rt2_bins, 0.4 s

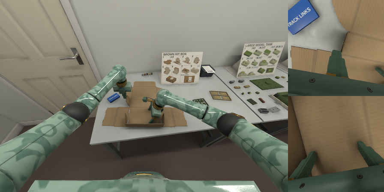R 468 -41 817, 0 32 -95, 100 -1 0, 96. L 582 138 882, 0 -1 -100, 0 -100 1, 0. Base. Head 0 49. Camera 131 0 1400, 66 0 -75, 0 -100 0

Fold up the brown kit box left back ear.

0 128 128 128 128 128 128 33 128 97 122 108 128 129 255 128 128 128 128 128
